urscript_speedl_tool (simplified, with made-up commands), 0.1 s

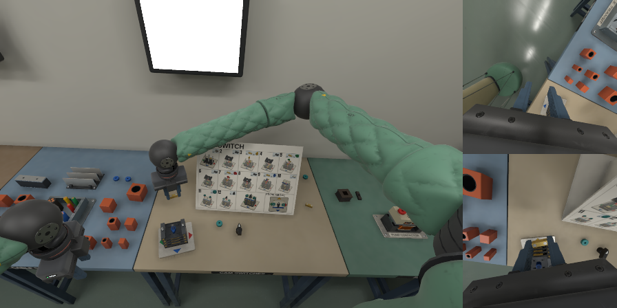R -182 657 466, 0 100 0, 93 0 37, 29. L -341 579 189, 0 100 0, -25 0 97, 33. Base. Camera 1681, 4 69 73, 100 -5 0

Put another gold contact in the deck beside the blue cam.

right: speedl(in_tool([-0.252, -0.065, -0.054, 0.02, -0.06, 0.27]), a=5)
right: rq_move(200)
left: speedl(in_tool([-0.001, -0.004, -0.002, 0.00, 0.00, 0.00]), a=5)
left: rq_move(178)
set_base([0.000, 0.000, 0.00])
